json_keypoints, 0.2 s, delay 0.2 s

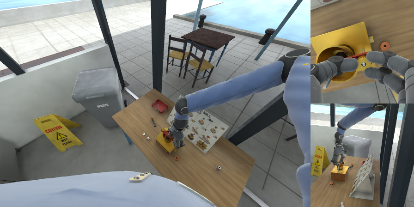R 467 -22 166, 0 1 -100, -75 -66 0, 11, tips 0 -18 157, 15 16 160, -15 14 159. Camera 131 18 955, 61 19 -77, 29 -96 0
{"arm": {"points": [467.4, -23.2, 286.3, 478.6, -11.9, 166.3, 455.2, -32.5, 166.2], "thumb": [0.0, -18.4, 157.4], "index": [15.2, 16.1, 159.8], "middle": [-15.2, 14.5, 159.2]}}

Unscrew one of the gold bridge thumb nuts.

{"arm": {"points": [468.6, -24.5, 286.8, 482.2, -12.2, 166.8, 453.9, -34.4, 166.7], "thumb": [0.0, -21.9, 157.7], "index": [15.2, 18.7, 160.2], "middle": [-15.2, 17.0, 159.8]}}
